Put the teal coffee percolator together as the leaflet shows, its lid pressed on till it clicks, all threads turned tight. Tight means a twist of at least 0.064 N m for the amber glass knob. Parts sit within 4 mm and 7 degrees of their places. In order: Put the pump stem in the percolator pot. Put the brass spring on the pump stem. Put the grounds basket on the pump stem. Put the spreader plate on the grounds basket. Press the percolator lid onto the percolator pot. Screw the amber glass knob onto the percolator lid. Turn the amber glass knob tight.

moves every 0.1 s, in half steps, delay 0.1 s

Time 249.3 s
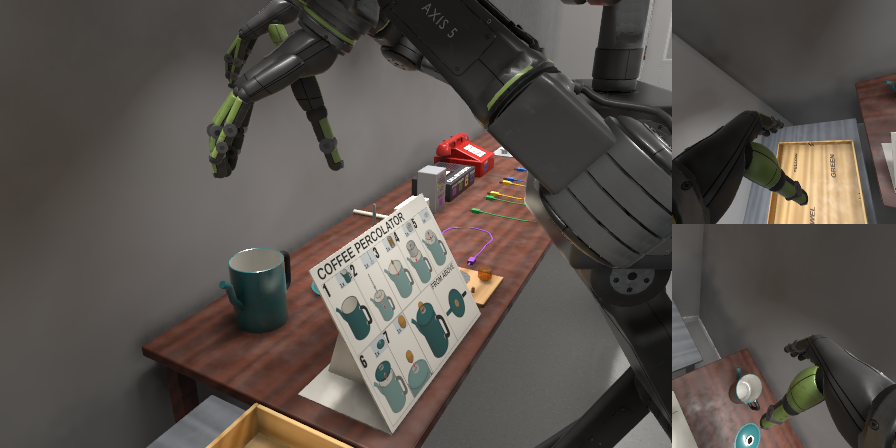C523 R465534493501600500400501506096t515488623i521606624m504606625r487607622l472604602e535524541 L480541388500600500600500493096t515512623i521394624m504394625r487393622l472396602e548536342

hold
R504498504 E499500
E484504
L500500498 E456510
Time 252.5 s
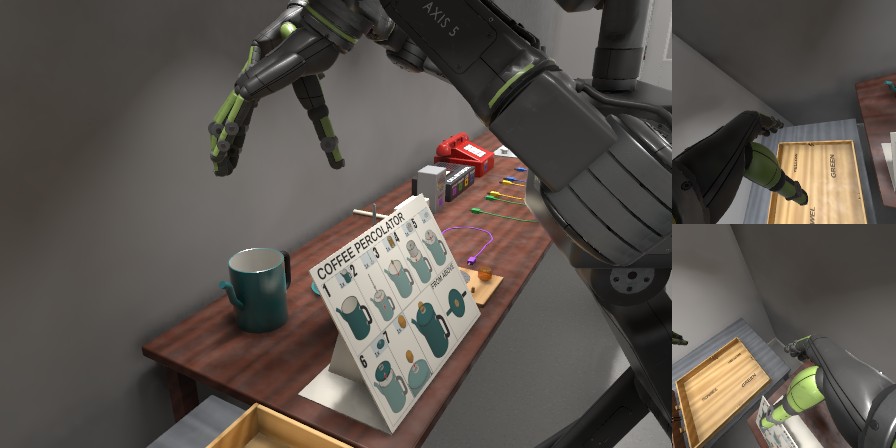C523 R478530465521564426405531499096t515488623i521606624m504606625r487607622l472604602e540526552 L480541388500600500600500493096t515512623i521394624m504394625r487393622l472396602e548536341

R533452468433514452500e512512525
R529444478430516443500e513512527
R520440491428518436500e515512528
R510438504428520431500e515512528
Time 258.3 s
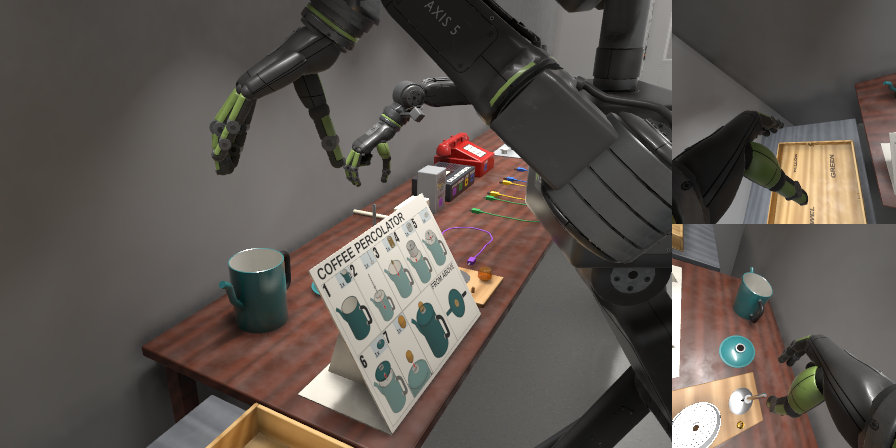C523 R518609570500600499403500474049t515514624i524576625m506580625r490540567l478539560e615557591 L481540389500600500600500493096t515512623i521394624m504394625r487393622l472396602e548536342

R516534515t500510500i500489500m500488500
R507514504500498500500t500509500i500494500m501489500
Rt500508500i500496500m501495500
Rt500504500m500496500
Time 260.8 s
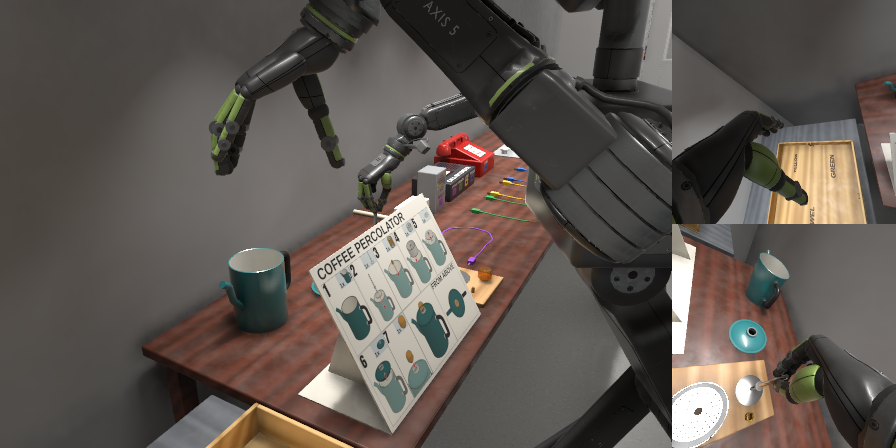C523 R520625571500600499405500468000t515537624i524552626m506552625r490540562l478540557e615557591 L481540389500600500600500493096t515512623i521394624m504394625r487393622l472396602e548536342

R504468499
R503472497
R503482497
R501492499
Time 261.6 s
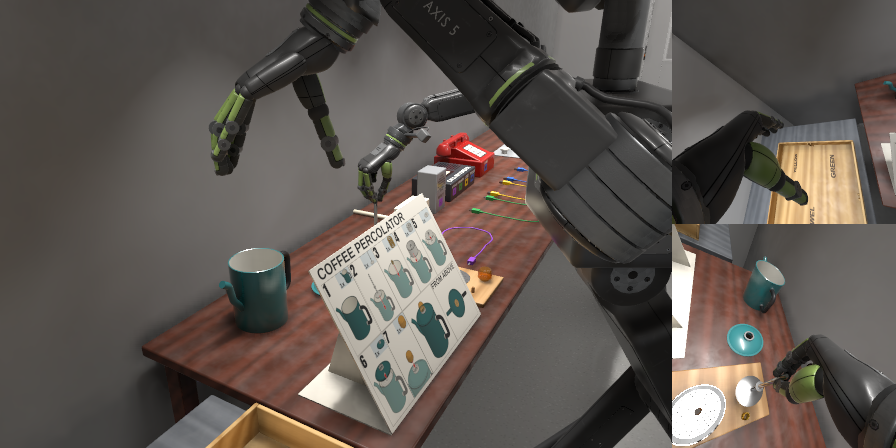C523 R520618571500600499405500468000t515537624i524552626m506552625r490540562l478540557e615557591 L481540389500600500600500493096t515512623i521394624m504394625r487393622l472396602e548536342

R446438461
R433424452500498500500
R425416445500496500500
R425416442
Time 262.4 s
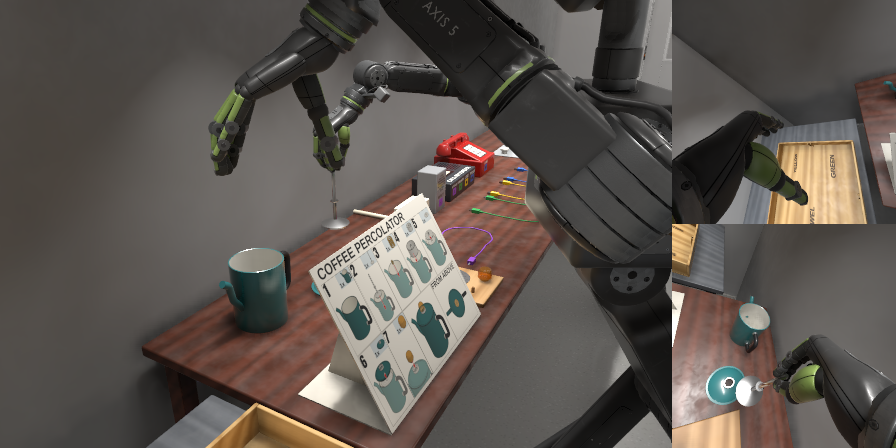C523 R490587549500600500407500464000t515537624i524552626m506552625r490540562l478540557e577551588 L481541389500600500600500493096t515512623i521394624m504394625r487393622l472396602e548536342

R421446421
R419456414500496500500
R419474411
R420494407500496503500
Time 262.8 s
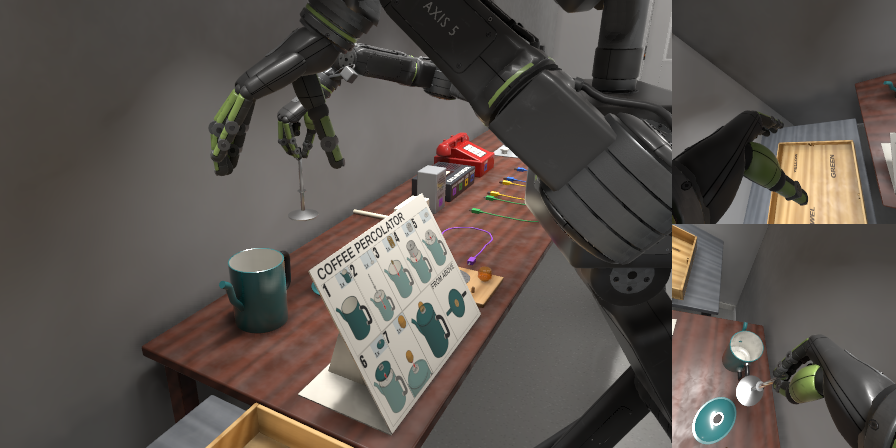C523 R471577531501600499408500461000t515537624i523552626m506552625r490540562l478540557e555546575 L481540389500600500600500493096t515512623i521394624m504394625r487393622l472396602e548536342

R426518412e419494428
R435532421500498503500e431500431
R449536440
R468534461
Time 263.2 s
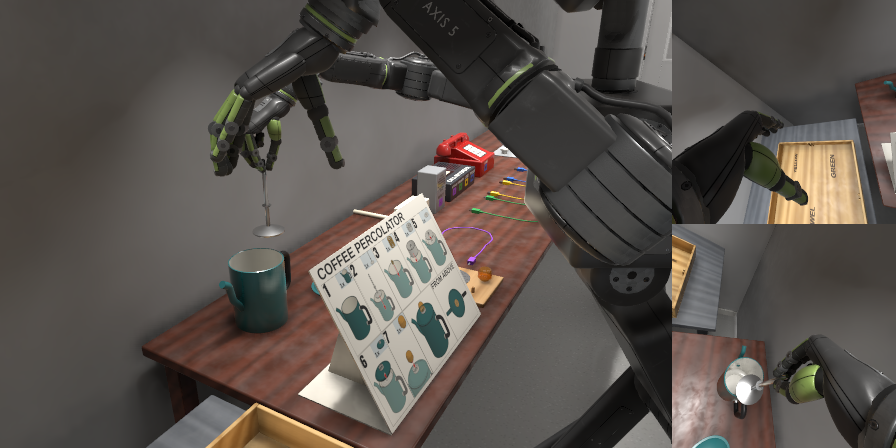C523 R455581513500600500409500459000t515537624i524552626m506552625r490540562l478540557e540546561 L480541388500600500600500493096t515512623i521394624m504394625r487393622l472396602e549535341

R487520485
R499504499
hold
hold
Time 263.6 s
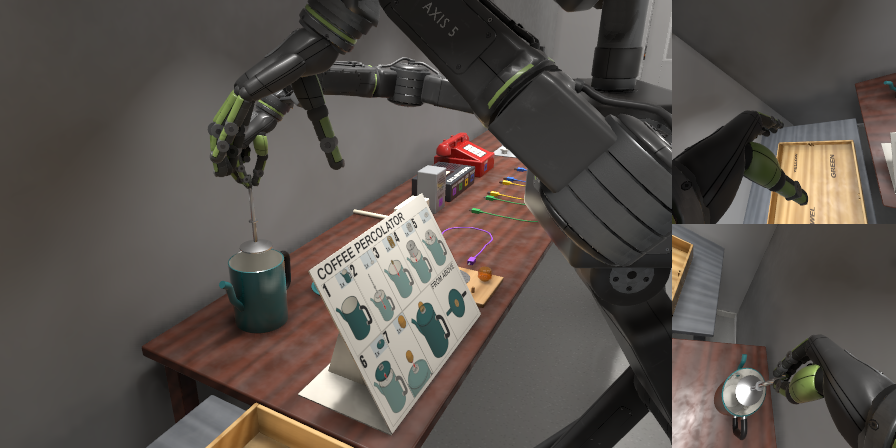C523 R452585509500600500409499459000t515537624i523552626m506552625r490540562l478540557e539547559 L481541388500600500600500493096t515512623i521394624m504394625r487393622l472396602e549535341

hold
hold
hold
R503498503
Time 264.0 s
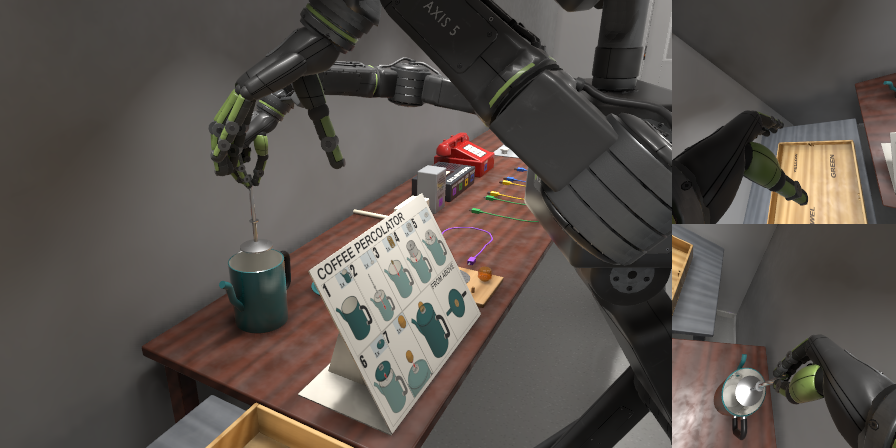C523 R452585509499600499409499459000t515537624i524552626m506552625r490540562l478540557e539547559 L480541388500600500600500493096t515512623i521394624m504394625r487393622l472396602e549535341

hold
hold
hold
R503524497
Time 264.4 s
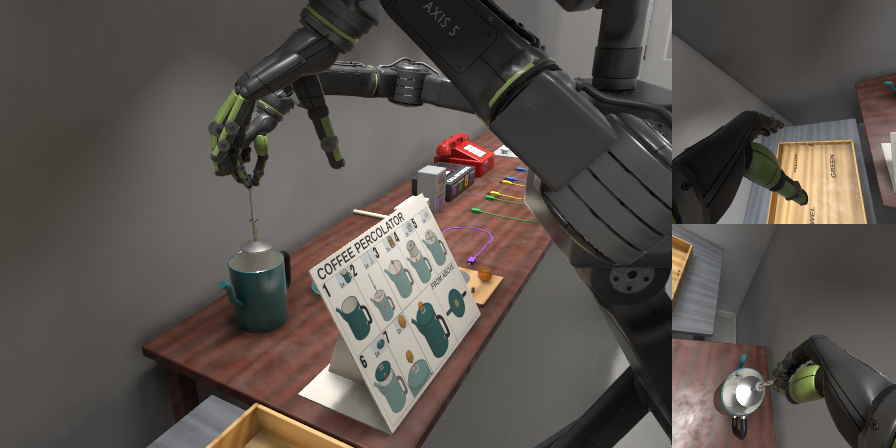C523 R452585509499600499409499459000t515537624i524552626m506552625r490540562l478540557e539547559 L481541388500600500600500493096t515512623i521394624m504394625r487393622l472396602e549535341

R501552493
R501574493
R501586496e496538499
R503592500e501540501
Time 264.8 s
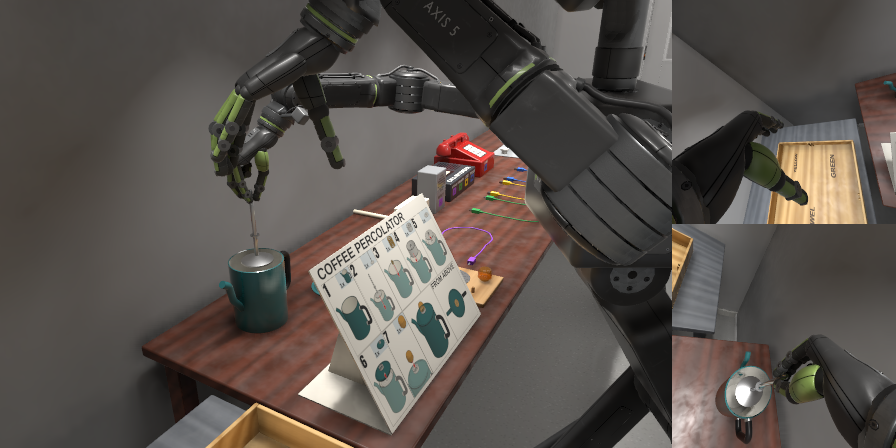C523 R451598508500600499409499459000t515537624i523552626m506552625r490540562l478540557e538554559 L481541388500600500600500493096t515512623i521394624m504394625r487393622l472396602e549535341

R503594503e497538497
R503594503
R503586500
R503570500
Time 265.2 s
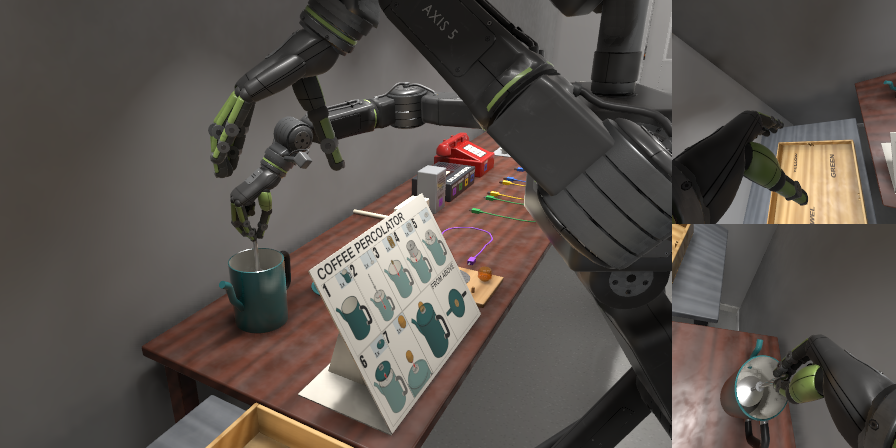C523 R451619508500600499409499459000t515537624i523552626m506552625r490540562l478540557e538563559 L481540388500600500600500493096t515512623i521394624m504394625r487393622l472396602e548536342

R501552501
R503526500
R503506500
hold
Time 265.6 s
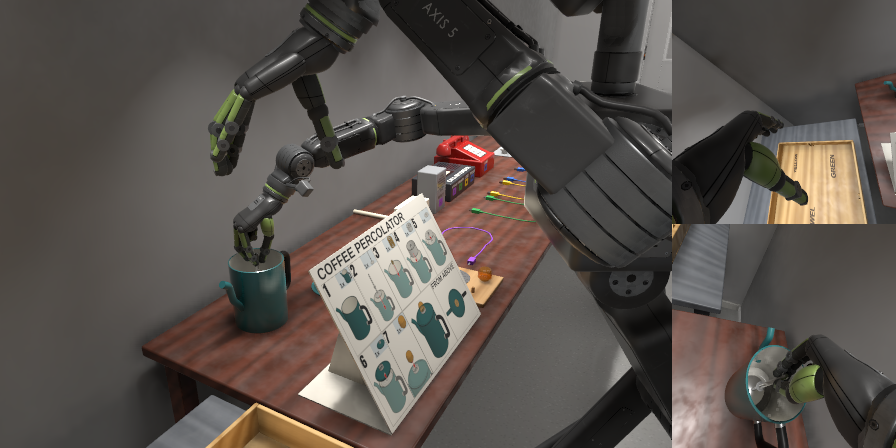C523 R451628508499600499409499459000t515537624i523552626m506552625r490540562l478540557e538567558 L480541388500600500600500493096t515512623i521394624m504394625r487393622l472396602e548536342

hold
Rt500504499i500497499r500501499l501500499
Rt500500499i500502500m501502500r500501500l501500500
R501498501500502500500t500494500i501511501m501510500r500500502l500500501
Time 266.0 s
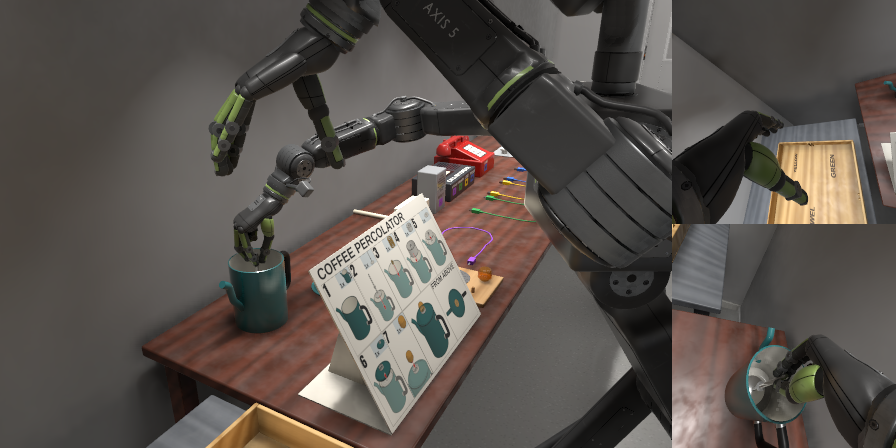C523 R451628508499600499409499459001t515536624i524552626m506553625r490541562l479540556e538567558 L481541388500600500600500493096t515512623i521394624m504394625r487393622l472396602e548536342

R503494500t500490500i500511500m500516501r500499503l500499503
R503474500500502500500t500490500i500514500m500514500r500499503
R503452503m500507500r500500502
R510444510
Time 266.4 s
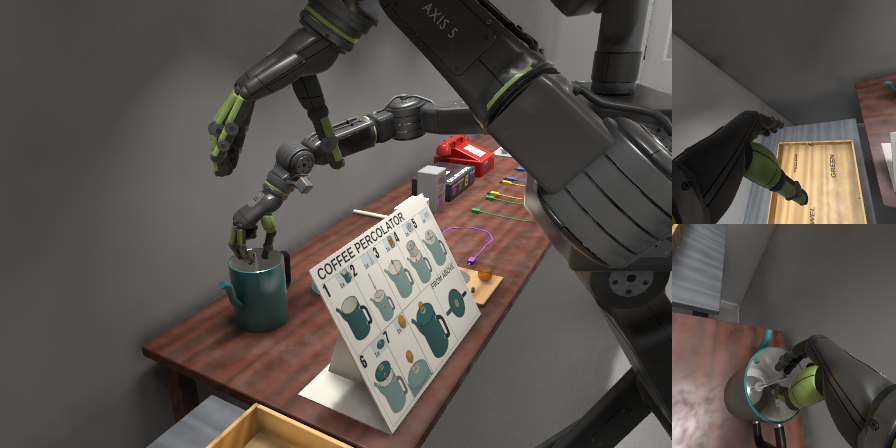C523 R451624508500600499408499461026t515527624i524567626m506568625r490540565l479539559e538565559 L480541388500600500600500493096t515512623i521394624m504394625r487393622l472396602e548536342

R520444519
R542444543500502500500
R561444567500504500500
R578458583500504500500e576476576
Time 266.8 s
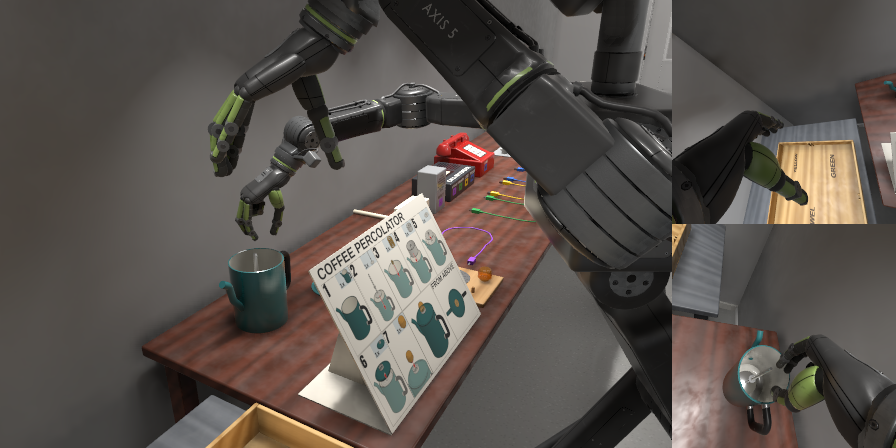C523 R459612517499600500407499462028t515526624i524569626m507568625r490540566l479539559e546559569 L480541388500600500600500493096t515512623i521394624m504394625r487393622l472396602e548536342

R589476592500506500500
R594498593499508499500
R595514594499508499500
R595530592500508497500
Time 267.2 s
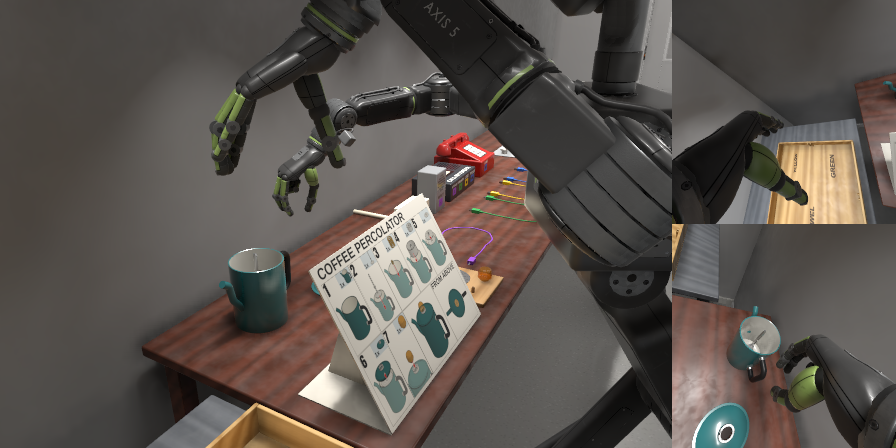C523 R479610537499600499406499467028t515526624i524569626m507568625r490540566l479539559e568558584 L481540389500600500600500493096t515512623i521394624m504394625r487393622l472396602e548536342

R592538589501510499500
R591546585501510499500
R589552580499510499500
R589560578499510499500
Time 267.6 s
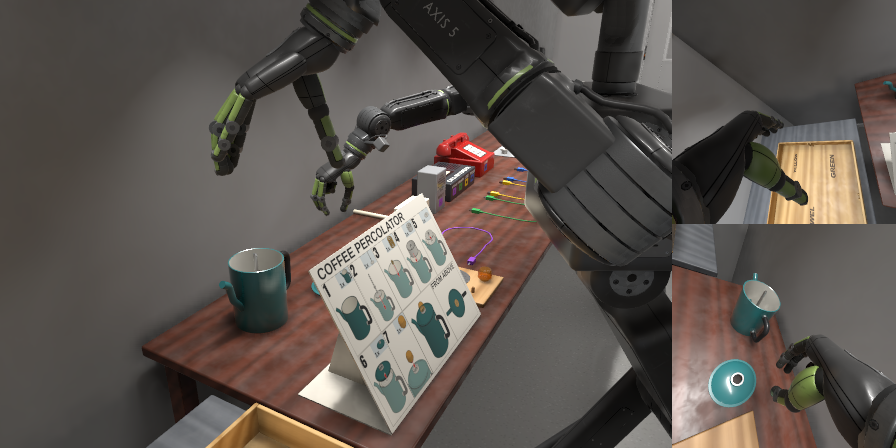C523 R499621556499600499403499474028t515526624i524569626m507568625r490540566l479539559e592560591 L481540389500600500600500493096t515512623i521394624m504394625r487393622l472396602e548536342

R586564575501510499500
R583570569501510499500
R583574566500510500500
R580578561500510500500
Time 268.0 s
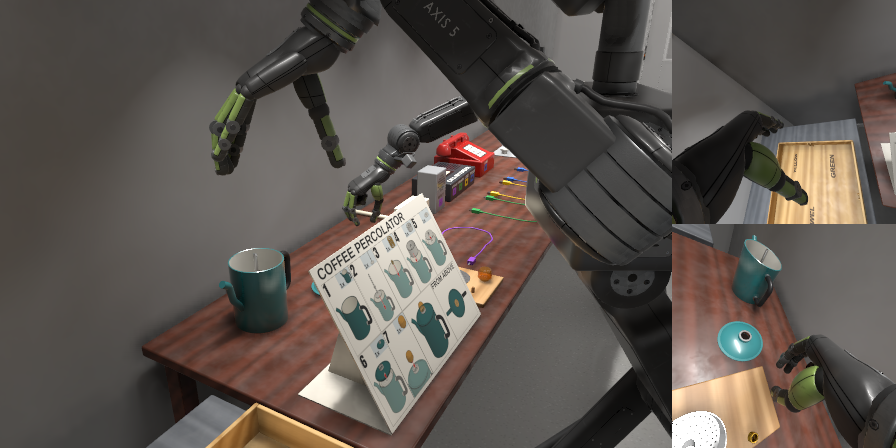C523 R517636571499600499402499482028t515526624i524569626m507568625r490540566l479539559e609558591 L481540389500600500600500493096t515512623i521394624m504394625r487393622l472396602e548536342

R573576554501508499500
R557564539500506500500e520500500
R540546525500504500500
R520524511
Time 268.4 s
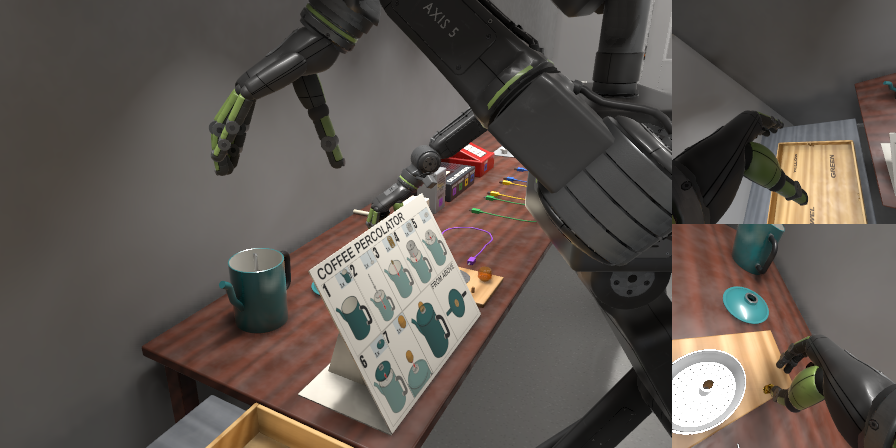C523 R530651580499600499401499487028t515526624i524569626m507568625r490540566l479539559e614557591 L481541389500600500600500493096t515512623i521394624m504394625r487393622l472396602e548537342

hold
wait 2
R501496499
hold
R501506499t500504501i500493500m500495500e487490502 Le501494496
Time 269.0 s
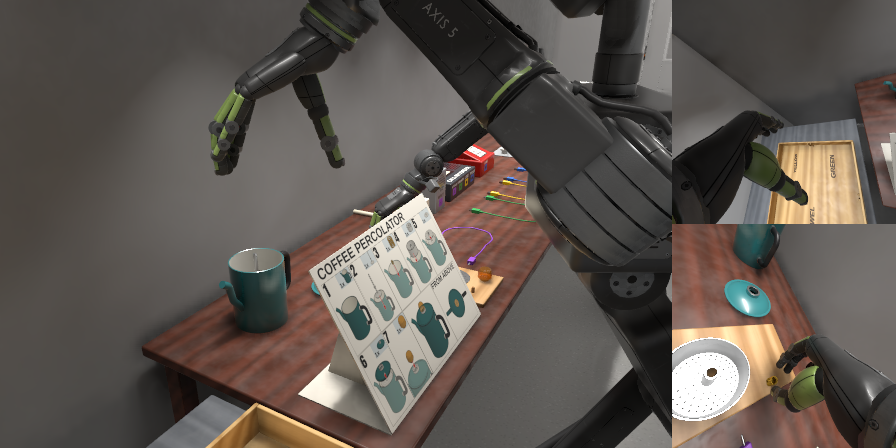C523 R530651581500600500401500487028t515526624i524569626m507568625r490540566l479539559e614557591 L481540389500600500600500493096t515512623i521394624m504394625r487393622l472396602e548537342

R501520499
R500530500t500505500i500493499m500495500
R501532499t500506500i500493500m500494500
R501520499t500506500i500494500m500495500
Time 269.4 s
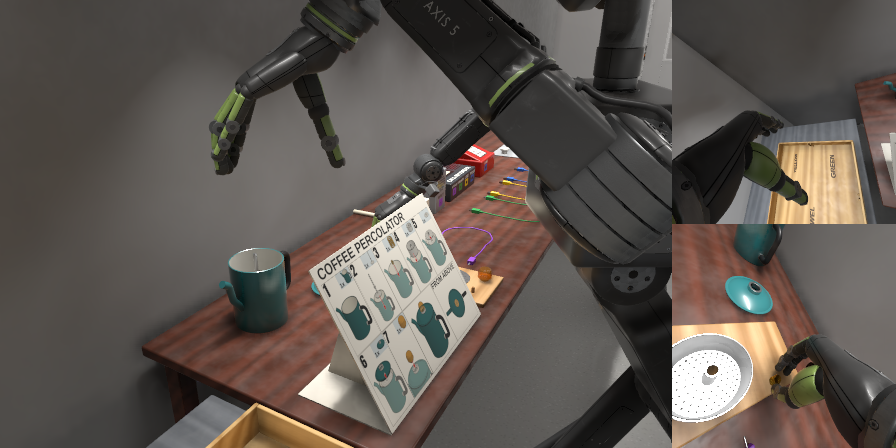C523 R530657581500600500401500487017t515530625i524561625m507563625r490540566l479539559e609558592 L480541389500600500600500493096t515512623i521394624m504394625r487393622l472396602e548536342

R503508500i500494500m500494500
R503500500500498500500t499501500i500493500m500499500
R503498500500496500500t500504499i499498499m500498499
Rt500509497i499497498m500497498r500500498l500500499
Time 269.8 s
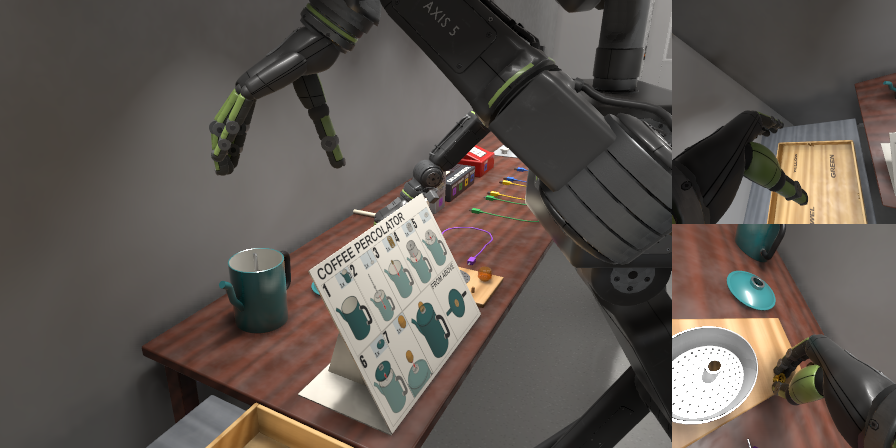C523 R530659581500600499401500486010t515532625i525555627m507559626r490540566l479539559e608558592 L481540389500600500600500493096t515512623i521394624m504394625r487393622l472396602e548536342

R501498499500498500500t501509497i499499498r500500497l501500497
R501498499500496500500t501507498
Ri499497499r500500497
R501494499t501505499l500501498
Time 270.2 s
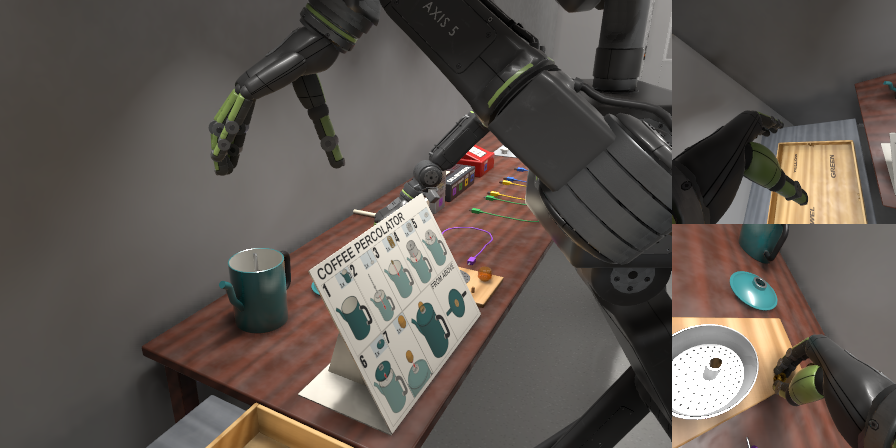C523 R530659581500600499401500484008t515535624i524556626m507559626r490540563l479539557e608558592 L481540389500600500600500493096t515512623i521394624m504394625r487393622l472396602e548536342

R501490499r500501498
R501482499
R501474499t501507498r500501498l500501499
R501468499
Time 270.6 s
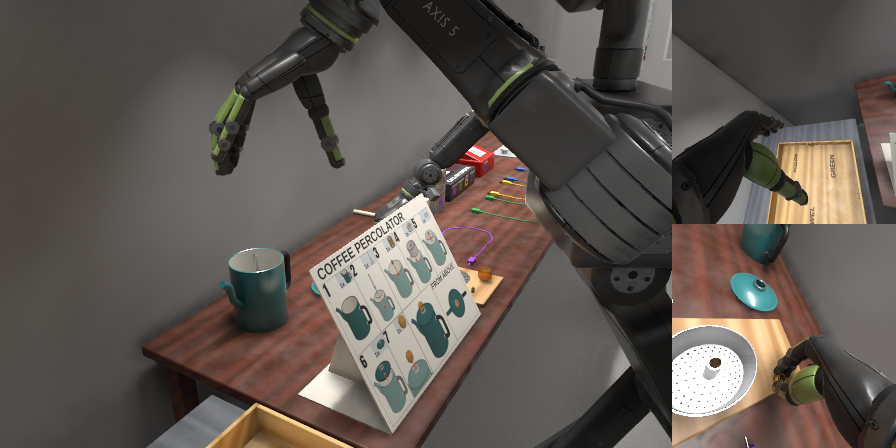C523 R530656581500600499401500483009t515534625i524556626m507559625r490541561l479540555e610557591 L481540389500600500600500493096t515512623i521394624m504394625r487393622l472396602e548536342

R501470499
R501476499l500500499
hold
hold
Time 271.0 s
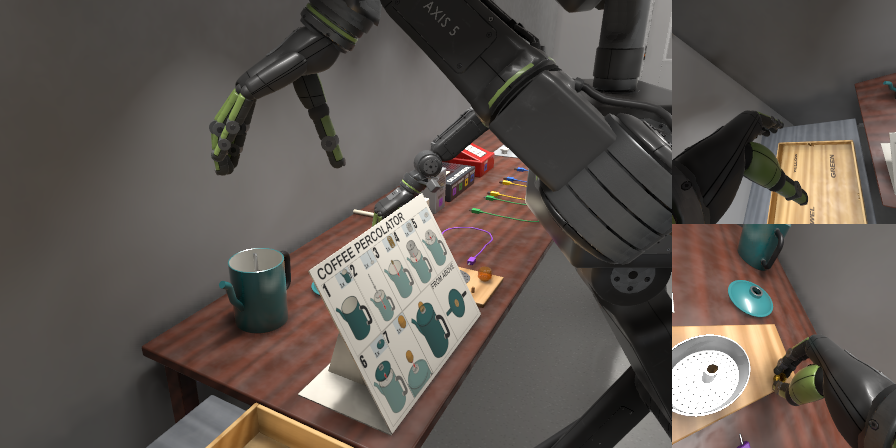C523 R530651581500600499401500483008t515534625i524556626m507559625r490541560l478541554e613556591 L481540389500600500600500493096t515512623i521394624m504394625r487393622l472396602e548536342

hold
hold
hold
R500496497
hold
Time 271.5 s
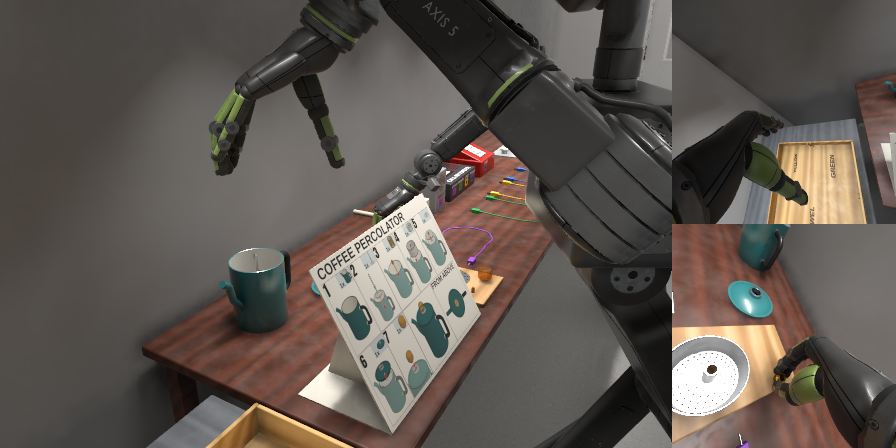C523 R530651581500600499401500484008t515534625i524556626m507559625r490541559l478541553e612556591 L481540389500600500600500493096t515512623i521394624m504394625r487393622l472396602e548536342

hold
hold
R486482489500498500500
R468462478500496500500
R448442464501496501500
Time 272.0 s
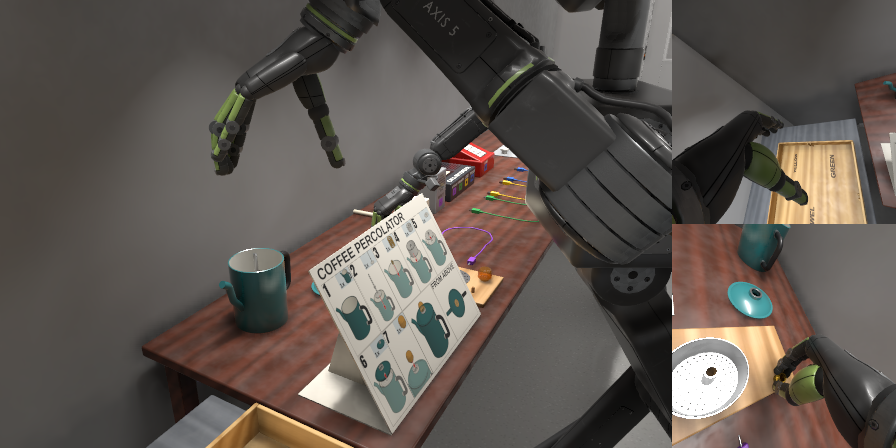C523 R528649579500600499402500482008t515534625i524556626m507559625r490541559l478541553e612556591 L481540389500600500600500493096t515512623i521394624m504394625r487393622l472396602e548536342

R434428453501494501500
R425422445500492500500
R422422439500492500500
R422426434500492500500
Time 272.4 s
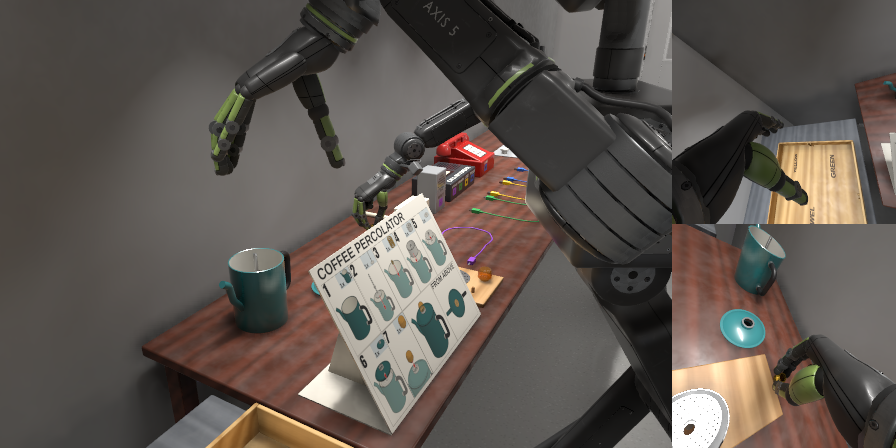C523 R513634569500600500403500477008t515534625i524556626m507559625r490541559l478541553e603558592 L480540389500600500600500493096t515512623i521394624m504394625r487393622l472396602e548536342

R422430431500492500500
R422436428500492500500
R419440422499490501500e406500485
R419448419499490501500e401492476
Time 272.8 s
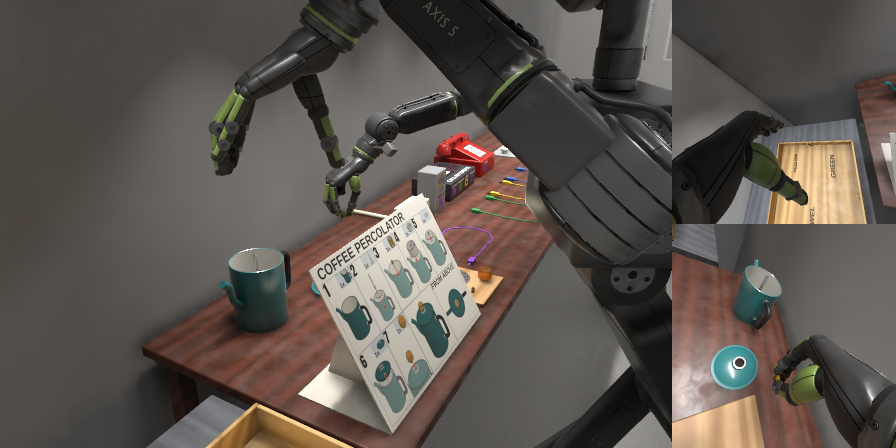C523 R495619554500600500404500471008t515534625i524556626m507559625r490541559l478541553e585560590 L481540389500600500600500493096t515512623i521394624m504394625r487393622l472396602e548536342

R418454415500492500500e396498467
R419466414501492501500e396498458
R419474411501492501500
R418484410499492501500
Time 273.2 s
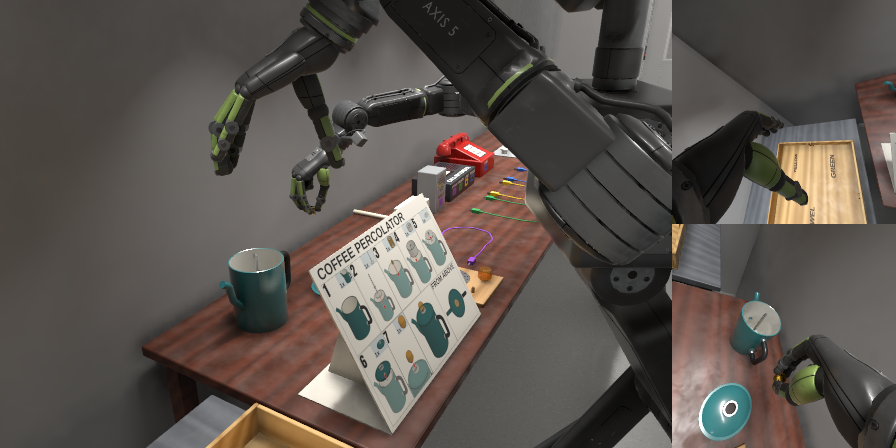C523 R476611536500600500407500465008t515534625i524556626m507559625r490541559l478541553e562559581 L480541389500600500600500493096t515512623i521394624m504394625r487393622l472396602e548536342

R419496408499494501500
R422510411501494501500
R431520419501496501500
R448524436499498501500
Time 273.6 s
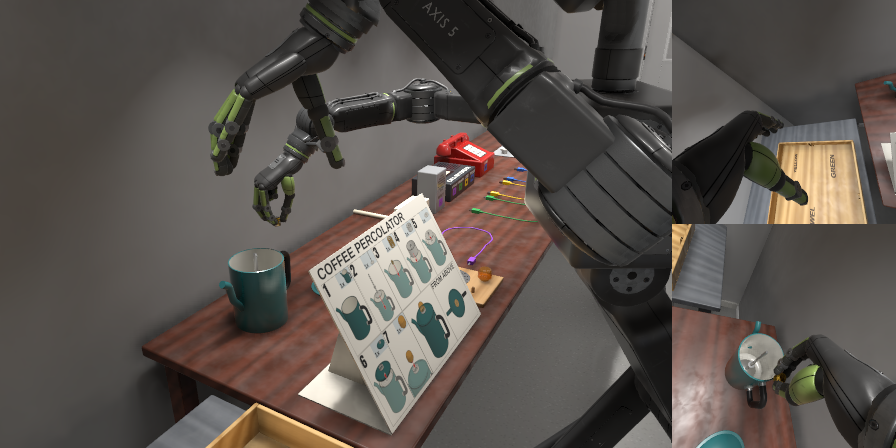C523 R458611516500600500408500460008t515534625i524556626m507559625r490541559l478541553e543561565 L480541388500600500600500493096t515512623i521394624m504394625r487393622l472396602e548536342

R465522458500498503500
R484512482
hold
R503500503499500501500
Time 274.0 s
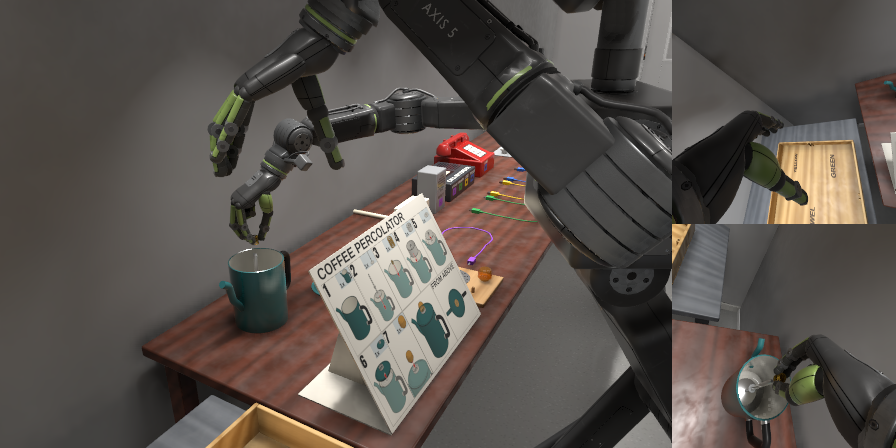C523 R451615508500600500409500459008t515534625i524556626m507559625r490541559l478541553e538563559 L480541388500600500600500493096t515512623i521394624m504394625r487393622l472396602e548536342

hold
R503500503
R500512503
R497526503e494506492
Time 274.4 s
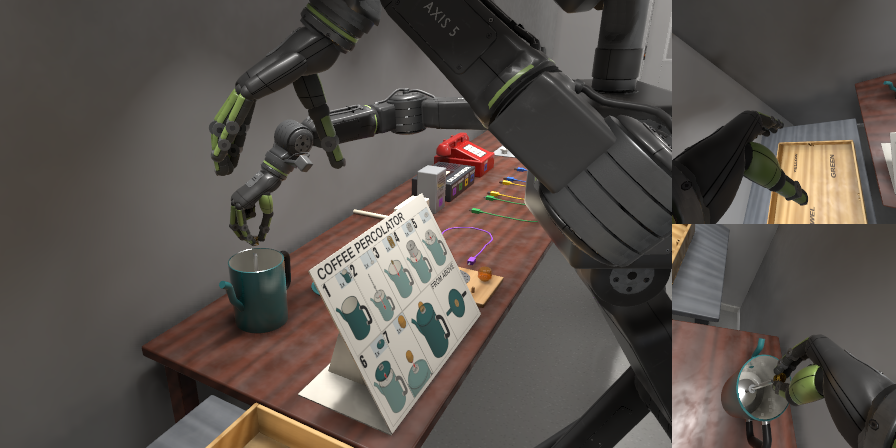C523 R452616508499600500409499459008t515534625i524556626m507559625r490541559l478541553e538563559 L481540388500600500600500493096t515512623i521394624m504394625r487393622l472396602e548536342

R500526503
R501514501
R503514503
R503514503
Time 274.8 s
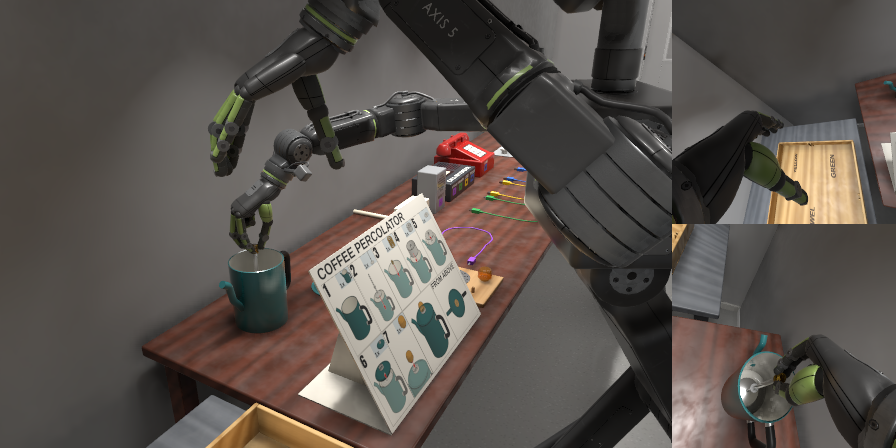C523 R451621508500600500409499459008t515534625i524556626m507559625r490541559l478541553e538565558 L480541388500600500600500493096t515512623i521394624m504394625r487393622l472396602e548536342

R503510500t502506498m499496498
hold
hold
R503498503499500499500
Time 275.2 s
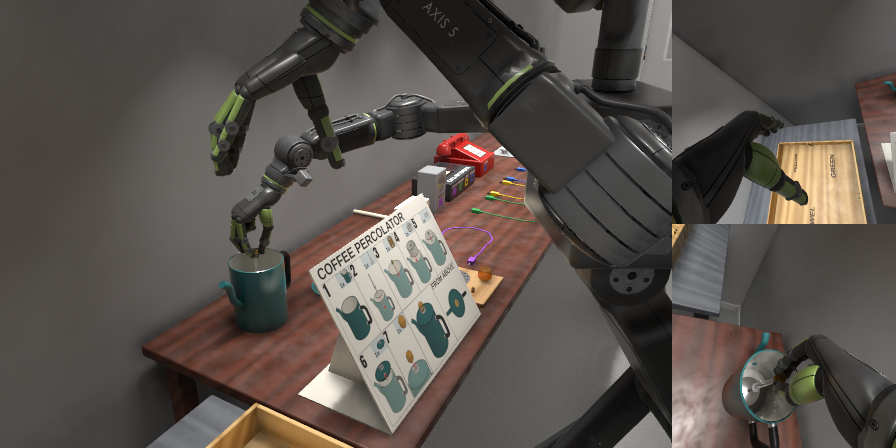C523 R451623508499600500409499459008t516534624i524556626m506558625r490541559l478541553e538565558 L481541388500600500600500493096t515512623i521394624m504394625r487393622l472396602e548536342

hold
hold
R503496500
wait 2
R504496501t500506499m500497499
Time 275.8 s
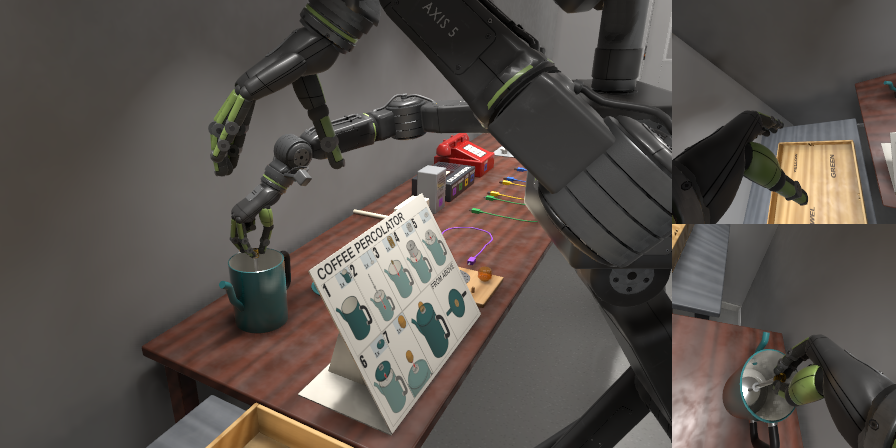C523 R451623508500600499409500459008t516534624i524556626m506558625r490541559l478541553e538566558 L481541388500600500600500493096t515512623i521394624m504394625r487393622l472396602e548536342

hold
hold
hold
R501522501
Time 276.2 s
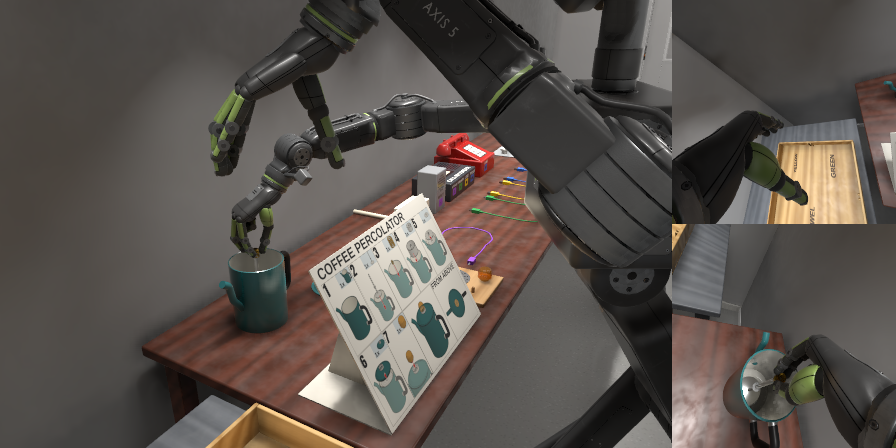C523 R451623508500600499409500459008t516534625i524556626m506559625r490541559l478541553e538565558 L481541388500600500600500493096t515512623i521394624m504394625r487393622l472396602e548536342

R500544500
R501554499
R501546499
R504528499
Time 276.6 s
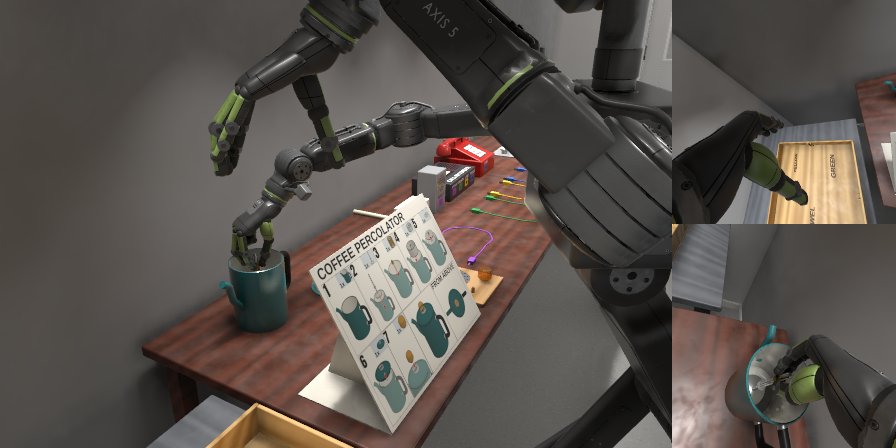C523 R451633508500600499409500459008t516534625i524556626m506559625r490541559l478541553e538571556 L480541388500600500600500493096t515512623i521394624m504394625r487393622l472396602e548536342

R503508500
hold
hold
Rt499506498i499496499
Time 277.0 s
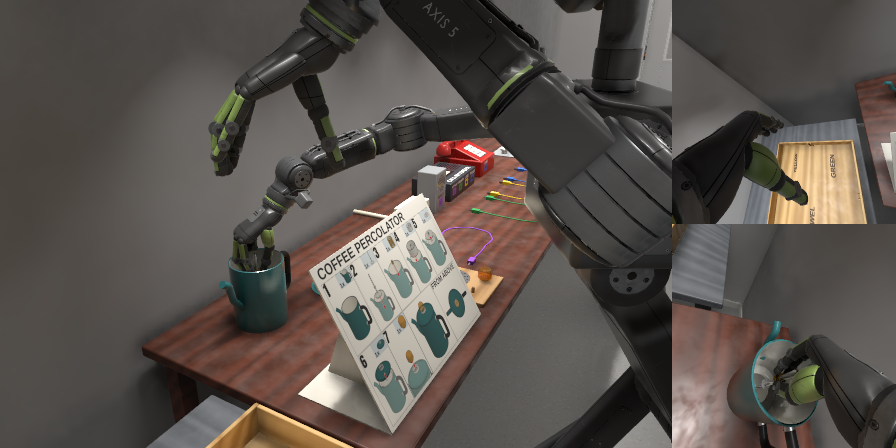C523 R451635508500600499409500459008t516534625i524556626m506559625r490541559l478541553e538572556 L481541388500600500600500493096t515512623i521394624m504394625r487393622l472396602e548536342

hold
hold
R501498501
hold
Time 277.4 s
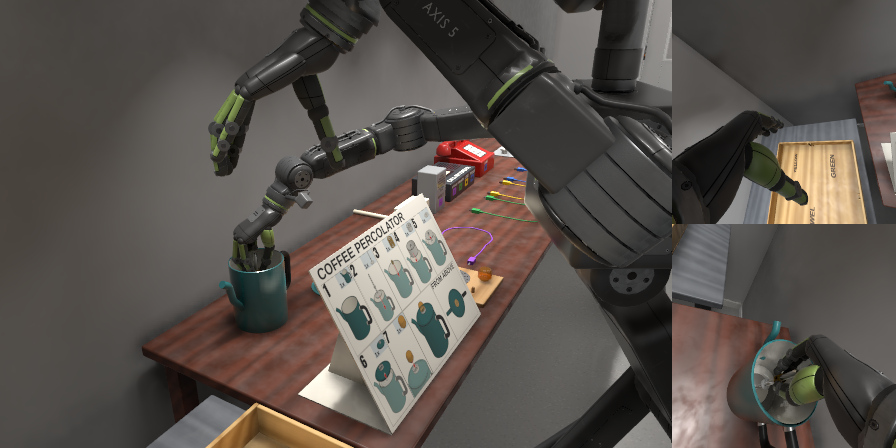C523 R451635508500600499409500459008t514534624i524555626m506559625r490541559l478541553e538572556 L481541388500600500600500493096t515512623i521394624m504394625r487393622l472396602e548536342

hold
Rt501505499i500498499m500498499
R503498503500498500500t500502500i500499500m500499500
R503498503500496500500t500499500i500501500m500501500
R503492500t500497500i500503500m500503500
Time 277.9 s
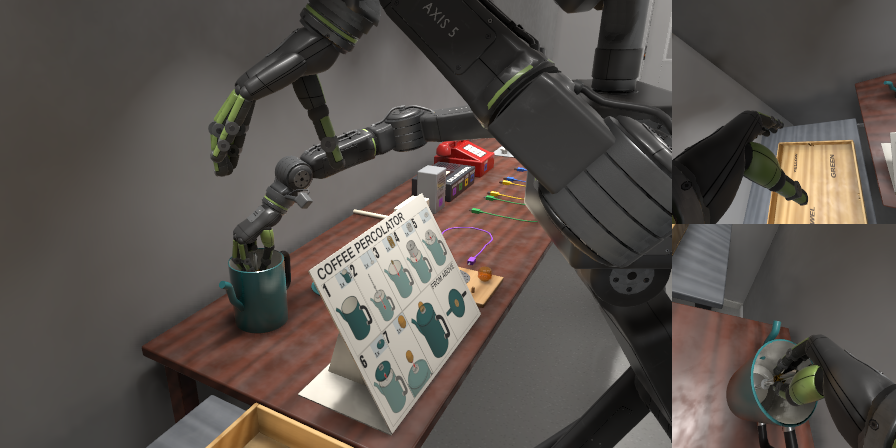C523 R451635508500600499409500457010t514533625i524556626m506559625r490541559l478541553e538572556 L481541388500600500600500493096t515512623i521394624m504394625r487393622l472396602e548536342

R503468500t500495500i500505500m500505500
R503442500t500493500i500511500m500508500r500500502l500499502
R506434503t500496500i500508500m500505500r500499505l501498503e502466510
R510436507m500502500
